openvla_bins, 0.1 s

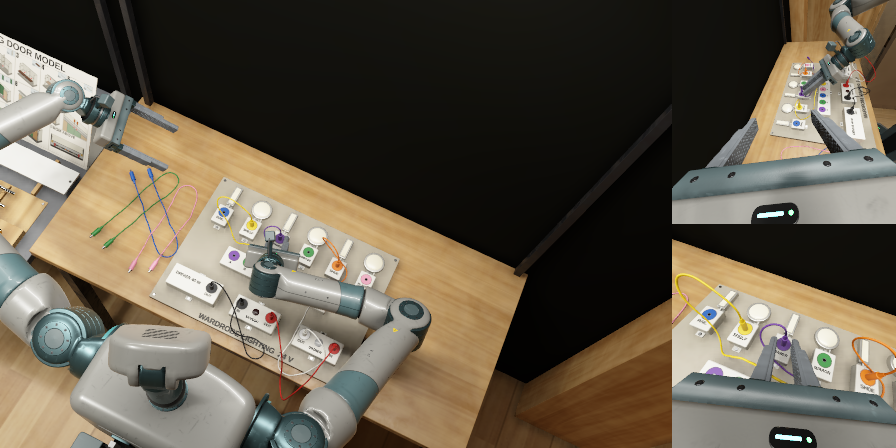R -152 43 1839, 4 -33 94, 98 20 3, 26. L -411 -187 1673, 74 37 57, -12 90 -43, 99. Base. Camera 1751, 11 -42 -90

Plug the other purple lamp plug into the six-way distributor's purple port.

129 132 113 126 125 125 52 128 128 128 128 128 128 198 128 128 128
